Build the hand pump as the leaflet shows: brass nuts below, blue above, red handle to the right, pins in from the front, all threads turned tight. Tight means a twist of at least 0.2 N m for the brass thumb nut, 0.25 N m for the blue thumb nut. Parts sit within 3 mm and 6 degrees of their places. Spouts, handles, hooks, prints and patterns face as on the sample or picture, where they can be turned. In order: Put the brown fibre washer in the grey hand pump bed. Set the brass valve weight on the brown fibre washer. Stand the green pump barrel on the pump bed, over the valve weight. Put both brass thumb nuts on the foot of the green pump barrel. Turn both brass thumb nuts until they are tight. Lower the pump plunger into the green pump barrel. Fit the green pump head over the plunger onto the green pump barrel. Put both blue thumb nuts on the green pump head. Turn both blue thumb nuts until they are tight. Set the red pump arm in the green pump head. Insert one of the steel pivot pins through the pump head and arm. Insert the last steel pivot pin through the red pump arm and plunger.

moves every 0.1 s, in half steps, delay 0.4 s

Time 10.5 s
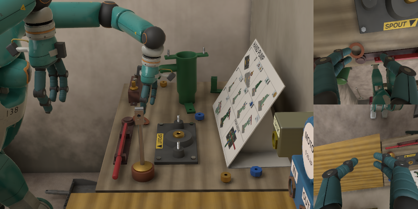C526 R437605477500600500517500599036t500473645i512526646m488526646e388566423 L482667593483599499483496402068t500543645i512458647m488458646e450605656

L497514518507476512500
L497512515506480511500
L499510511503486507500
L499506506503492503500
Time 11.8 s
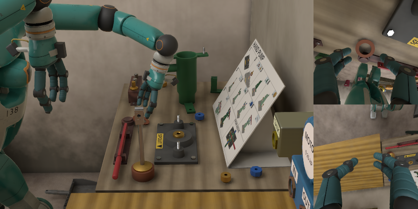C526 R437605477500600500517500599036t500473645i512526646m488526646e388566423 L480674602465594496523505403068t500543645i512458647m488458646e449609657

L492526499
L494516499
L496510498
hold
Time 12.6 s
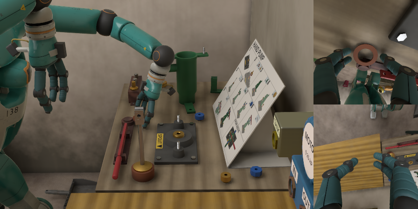C526 R437605477500600500517500599036t500473645i512526646m488526646e388566423 L477683602465594496525505403068t500543645i512458647m488458646e447613658

Lt500498500i500501500m500501500
Lt500496499i500502499m500502499
Lt500495499
Lt500494499i500505499m500505499
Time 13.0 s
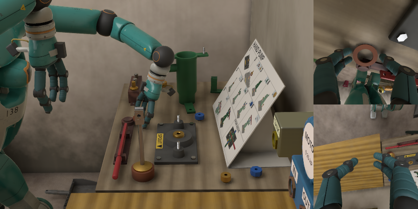C526 R437605477500600500517500599036t500473645i512526646m488526646e388566423 L477684602465594496525505403061t500539645i512462647m488461646e447613658

Lm500505500
hold
hold
L500494500t500494499
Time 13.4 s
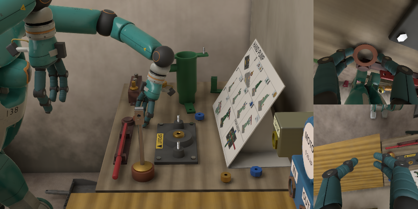C526 R437605477500600500517500599036t500473645i512526646m488526646e388566423 L477684602465594496525505403055t500536645i512465646m488464646e447613658

L500486500
L503474495500500497500
L508464488502500496500
L518458478501500494500
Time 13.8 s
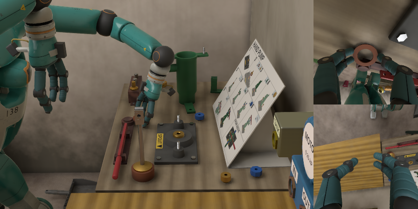C526 R437605477500600500517500599036t500473645i512526646m488526646e388566423 L477684602465594496525505403054t500536645i512465646m488465646e447613658

L526456466501500492500
L538458454503500487500
L544462446503500485500
L546470442502500483500
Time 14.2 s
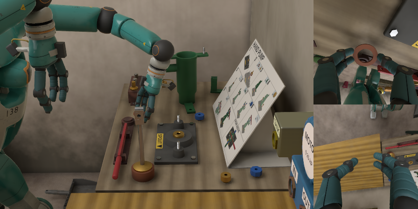C526 R437605477500600500517500599036t500473645i512526646m488526646e388566423 L479677600467594496525505403054t500536645i512465646m488465646e448611658

L548478441502500483500
L549490440502500483500
L549500440502500483500
L549508440502500483500
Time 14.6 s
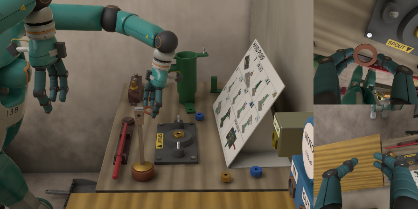C526 R437605477500600500517500599036t500473645i512526646m488526646e388566423 L487669590477597498525504403054t500536645i512465646m488465646e453608651

L547514444502500483500
L539516450501500486500
L533512461501500489500
L523508474501500492500
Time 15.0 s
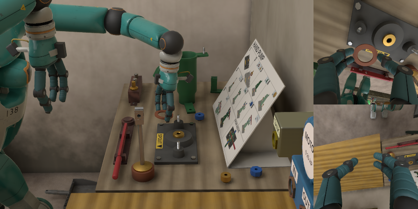C526 R437605477500600500517500599036t500473645i512526646m488526646e388566423 L498667576489599499526502403054t500536645i512465646m488465646e458607638

L513504484501500494500
L505502493
L500500497499500498500
hold
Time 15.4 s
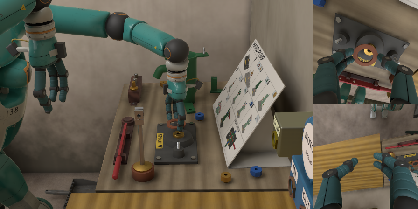C526 R437605476500600500517500599036t500473645i512526646m488526646e388566423 L507670566498600500526501403054t500536645i512465646m488465646e461608626

hold
L499508498498500501500
L500516497497500503500
L500522497
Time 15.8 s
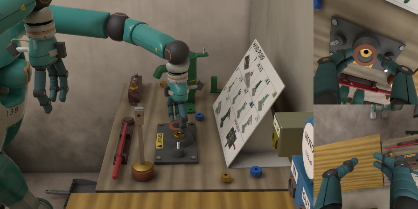C526 R437605477500600500517500599036t500473645i512526646m488526646e388566423 L508670565500600500526500403054t500536645i512465646m488465646e462608624

L502524499
L500522500
L500516500
L500508500
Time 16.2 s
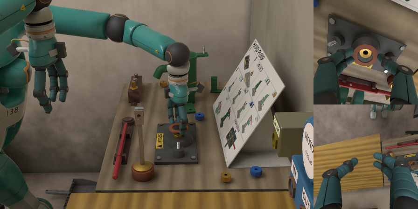C526 R437605477500600500517500599036t500473645i512526646m488526646e388566423 L508672564499600499526499403054t500536645i512465646m488465646e461609624

hold
hold
Lt500497500i500502500m500502500
Lt500501500i500501500m500501500
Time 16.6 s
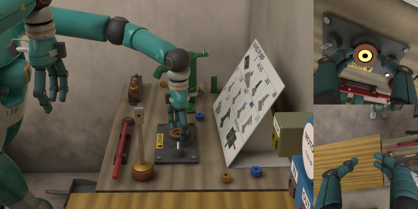C526 R437605477500600500517500599036t500473645i512526646m488526646e388566423 L508677564499600499526499403054t500536645i512465646m488465646e461611623

Lt500502500i500498500m500498500
Lt500503500i500497500m500497500
Lt500503500i500495500m500495500
Lt500503500i500497500
Li500498500m500498500
Li500499500m500499500
Lt500501500
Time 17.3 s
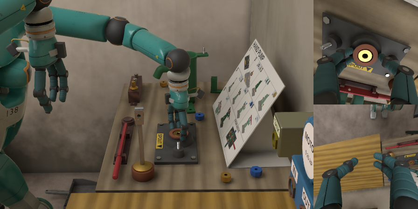C526 R437605477500600500517500599036t500473645i512526646m488526646e388566423 L508677564499600499526499403058t500538645i512463646m488463647e461611623

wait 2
L500494500
L498486501
L498476507
L493470516t500496500i500504500m500504500
L486468534t500488500i500512500m500512500
